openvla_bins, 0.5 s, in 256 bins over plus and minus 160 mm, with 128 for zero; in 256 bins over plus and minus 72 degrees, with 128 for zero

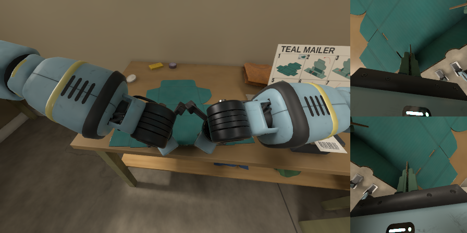R 98 68 448, -1 27 96, 53 -81 23, 2. L -43 73 447, -2 26 96, 57 79 -21, 3. Base. Head 0 48. Camera 437, 0 -67 -74

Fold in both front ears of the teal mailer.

132 123 130 128 133 145 8 123 123 129 128 123 111 11 128 128 128 128 128
